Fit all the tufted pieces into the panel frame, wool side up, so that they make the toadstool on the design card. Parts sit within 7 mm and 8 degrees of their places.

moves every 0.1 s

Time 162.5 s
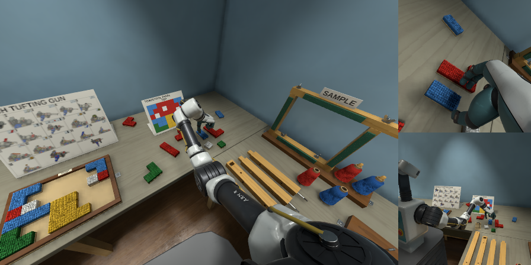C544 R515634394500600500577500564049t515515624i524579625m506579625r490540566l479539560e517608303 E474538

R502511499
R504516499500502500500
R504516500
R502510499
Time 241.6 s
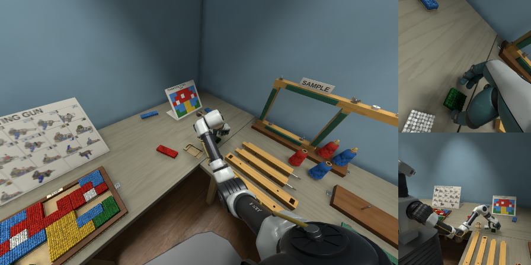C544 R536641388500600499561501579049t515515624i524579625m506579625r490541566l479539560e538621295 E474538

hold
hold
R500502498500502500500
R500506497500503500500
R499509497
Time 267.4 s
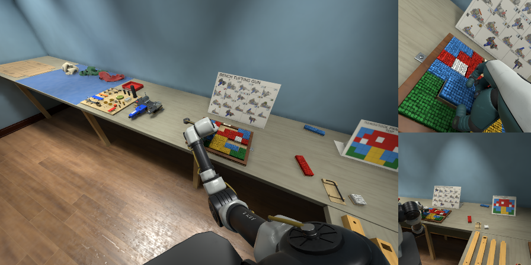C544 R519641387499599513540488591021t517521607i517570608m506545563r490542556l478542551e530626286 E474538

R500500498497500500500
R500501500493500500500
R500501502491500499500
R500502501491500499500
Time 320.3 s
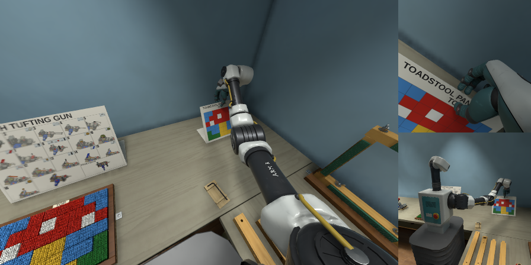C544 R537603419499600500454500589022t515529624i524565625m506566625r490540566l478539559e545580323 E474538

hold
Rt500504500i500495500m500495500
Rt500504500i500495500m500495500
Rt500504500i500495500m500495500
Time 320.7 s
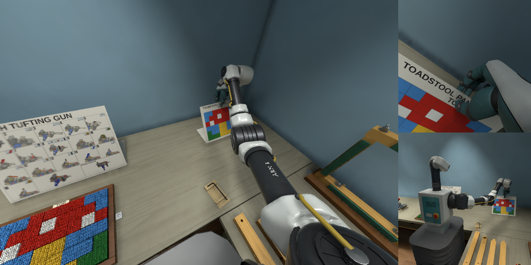C544 R537603419499600500454500589009t515534624i524558626m506558626r490540566l478539559e545580323 E474538

Rt500504500i500495500m500495500
Rt500504500i500495500m500494500
Rt499504500i500495500m500495500
Rt500501499i500498499m500499499
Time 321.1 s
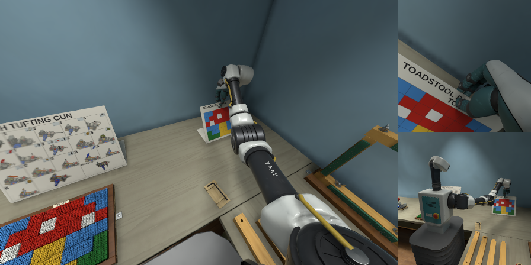C544 R537603419499600500454500589002t515537625i524554626m506554626r490540566l478539559e545580323 E474538

Rt501508497i499496498m500497497r500500499l501500499
Rt502516494i498493497m500494496r500500497l501500497
Rt502519492i497491496m499491495
R498498498t502518493r500500497l501500497
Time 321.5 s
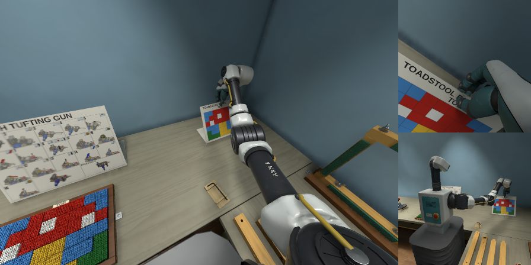C544 R537603419500600500454500589000t516539623i524553625m506554625r490540563l479539557e545580323 E474538

R495498496500502500500i498490496r500500497
R490498492500505500500m500491495l501501498
R483498487500506500500r500500497l500500498
R479498484501505500500l500500498
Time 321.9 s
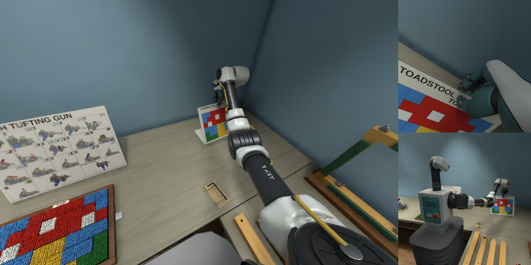C544 R532603416500600500460500592000t515539623i524552625m506554625r490540560l479540554e543584322 E474538

R476498483m500490495r500501497l500500498
R476498482500501500500
R476498483
R476498483i498492497r500501499l500501499
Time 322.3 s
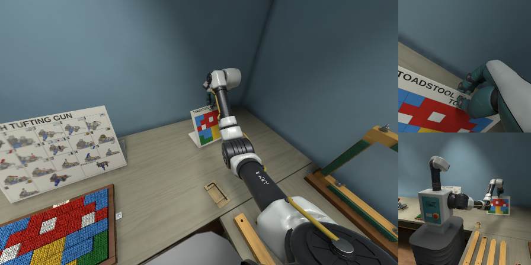C544 R522603409500600500462500592000t515539623i524552625m508554625r490541558l479540552e539592318 E474538

R476498483
R475498482
R476498482500501500500t504517494r499501499l500501499
R476498483
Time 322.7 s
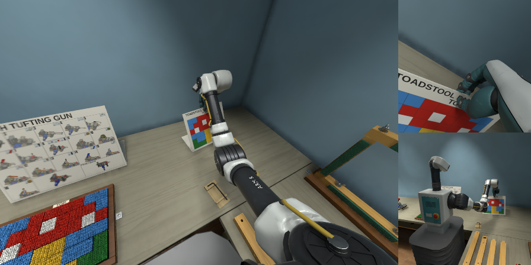C544 R512603402500600500462500593000t515539623i524552625m508554625r490542557l478541551e533597315 E474538

R476498483
R475498483
R476498483m498488494r500501499
R475498483
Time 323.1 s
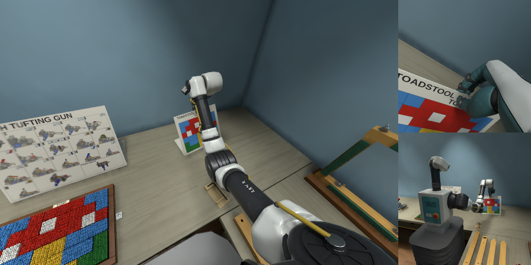C544 R503603396500600500462500593000t515539624i524552625m508555626r490542556l478542551e525601311 E474538

R476498483
R476498482t505517493
R476498483
R478498484
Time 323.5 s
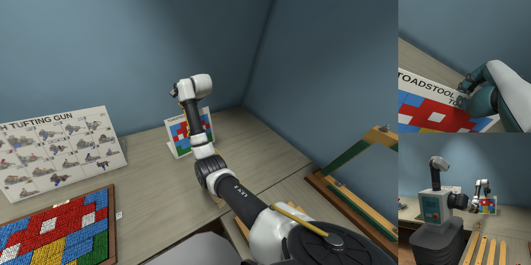C544 R491603389500600500462500593000t515539624i524552625m508554626r490543556l478542551e517603307 E474538

R482499487
R488499491t504513495i498494497m498491495
R494498495t501504499i499498500m499497499
Rt500499500i500501500m500501500
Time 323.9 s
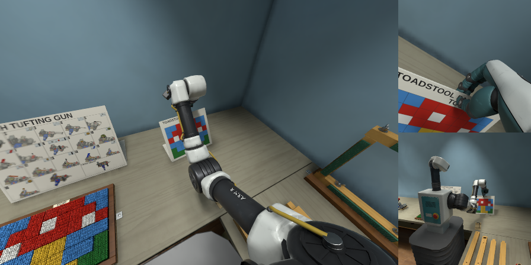C544 R487603386500600500462500593000t515539624i524553625m507555626r490543556l478542551e512604304 E474538

Rt500497500i500503500m501503500
R499498498t500495500i501506500m501505499
Rt500491500i500511500m500509499r500499504l500499504
Rt500494501i499508500m499507500r500499503l500499503
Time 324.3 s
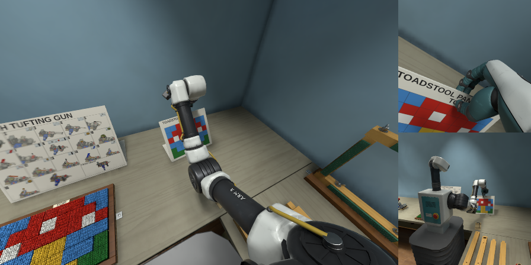C544 R487603386500600500462500593015t515532624i525561625m508563625r490542558l478541553e512604304 E474538

Rm498503500r500498506l501498506
Rr500499504l500499503
Rm499499500l500500503
Rr500500502l500500502
Rr500500502
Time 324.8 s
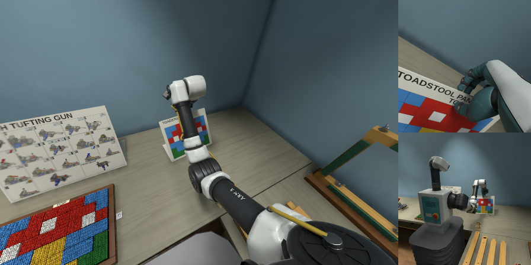C544 R487603386500600500462500593019t515530625i524564625m506564625r490541564l478540558e512604304 E474538

Rr500500502
R500497499r500500502l501500501
R500493499
R499489499500498500500
R499482499500496500500r500500501l500500501
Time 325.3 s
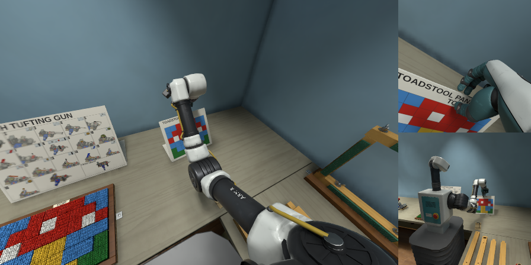C544 R487601386500600500461500592019t515530625i524564625m506564625r490541565l479540559e512603305 E474538

R500478498500496500500
R501480498500496500500
R500485498500497500500
R500491499
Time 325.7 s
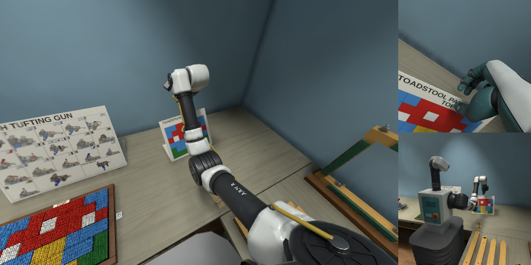C544 R487594386500600500456500590019t515530625i524564625m506564625r490541566l478539560e512598308 E474538

hold
hold
R499492499
R500485499t500495500i500505500m500505500
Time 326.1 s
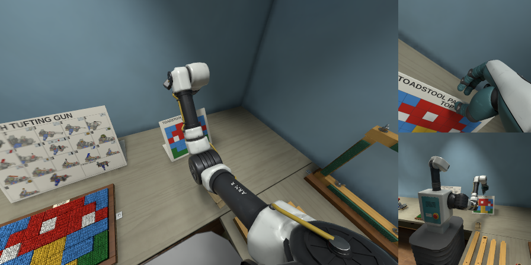C544 R487593386500600500456500590019t515530625i524564625m506564625r490541566l478539560e512597308 E474538

R500477498t500485500i500515500m500515500
R499472497
R497469492
R496472488
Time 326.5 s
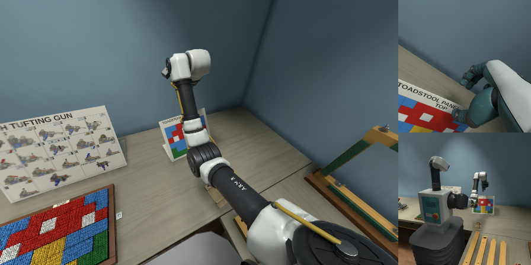C544 R487582385500600500456500590047t515516625i524578625m506578625r490541566l478539560e509591311 E474538

R496479487
R497486488
R498493492
hold
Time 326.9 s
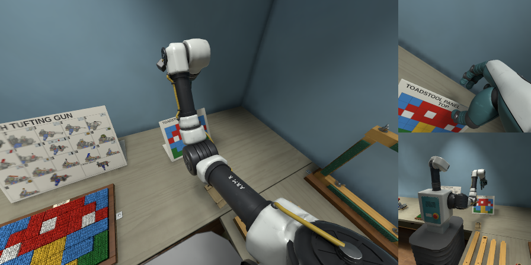C544 R486576381500600500456500590049t515515625i524579625m506579625r490541566l478539560e507589311 E474538

R500498499
hold
hold
hold
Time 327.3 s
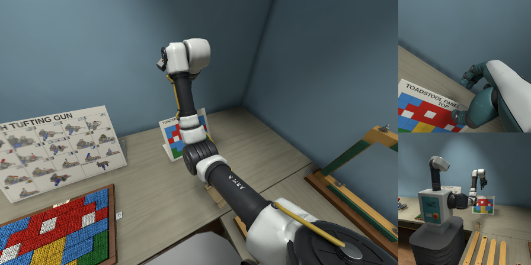C544 R486576381500600500456500590049t515515625i524579625m506579625r490541566l478539560e507588311 E474538

hold
hold
hold
hold
